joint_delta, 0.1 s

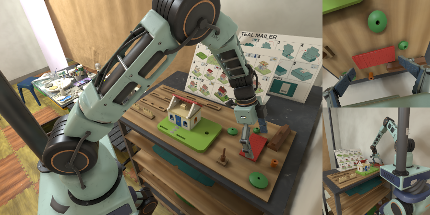R joints 15 45 21 97 -55 45 -70, 588 -88 38, 14 -35 -93, 93 37 0, 138. Torso joints 310. Base. Camera 113 -353 598, 30 74 -61, 89 -45 -11

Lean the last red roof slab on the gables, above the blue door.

R497506495501495493509500
